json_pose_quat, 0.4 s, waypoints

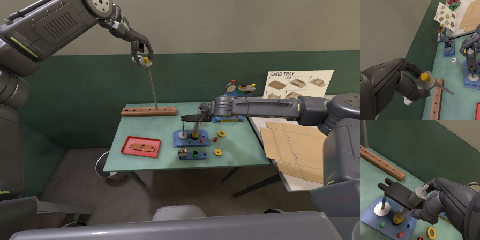R 535 -130 220, 4 21 -98, 100 -2 3, 35, tips 13 15 104, 19 62 105, 6 62 105, -8 35 47, -18 35 43. L 625 111 470, -1 0 -100, -70 72 0, 35, tips 13 -14 105, 19 -61 105, 6 -61 105, -8 -36 47, -18 -35 43. Base. Head -3 50. Camera 133 -4 688, 64 -3 -77, -5 -100 0
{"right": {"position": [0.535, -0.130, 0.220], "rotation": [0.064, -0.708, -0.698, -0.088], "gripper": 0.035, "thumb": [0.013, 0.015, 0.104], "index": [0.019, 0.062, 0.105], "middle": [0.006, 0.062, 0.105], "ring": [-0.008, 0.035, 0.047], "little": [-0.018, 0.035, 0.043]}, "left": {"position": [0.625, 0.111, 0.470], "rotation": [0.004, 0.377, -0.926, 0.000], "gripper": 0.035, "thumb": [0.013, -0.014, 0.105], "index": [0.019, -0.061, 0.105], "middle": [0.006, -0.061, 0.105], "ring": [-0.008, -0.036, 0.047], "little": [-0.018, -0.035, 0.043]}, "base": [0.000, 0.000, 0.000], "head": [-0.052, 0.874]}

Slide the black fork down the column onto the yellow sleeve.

{"right": {"position": [0.534, -0.130, 0.207], "rotation": [0.064, -0.708, -0.698, -0.089], "gripper": 0.020, "thumb": [0.016, 0.049, 0.092], "index": [0.018, 0.044, 0.100], "middle": [0.005, 0.045, 0.099]}, "left": {"position": [0.624, 0.111, 0.472], "gripper": 0.020, "thumb": [0.017, -0.053, 0.090], "index": [0.017, -0.042, 0.099], "middle": [0.005, -0.044, 0.098]}, "head": [-0.051, 0.874]}
